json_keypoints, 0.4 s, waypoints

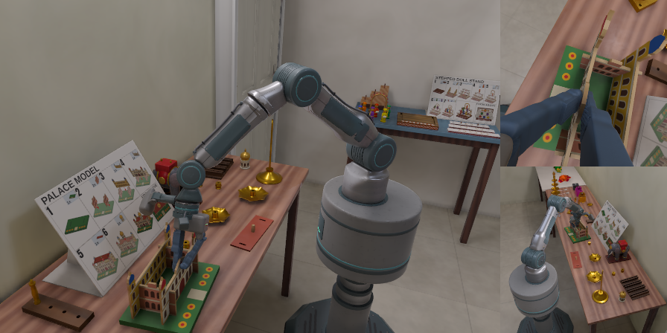R 538 494 102, 3 40 -92, 100 -4 2, 5. Base. Camera 222 1246 778, 16 -89 -43, -98 -19 3
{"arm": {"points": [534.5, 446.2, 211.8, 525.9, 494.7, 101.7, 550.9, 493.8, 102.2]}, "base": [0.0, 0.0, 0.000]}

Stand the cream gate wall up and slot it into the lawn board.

{"arm": {"points": [536.2, 447.5, 212.4, 518.7, 494.9, 101.8, 558.0, 493.6, 102.1]}, "base": [0.3, -0.3, 0.000]}
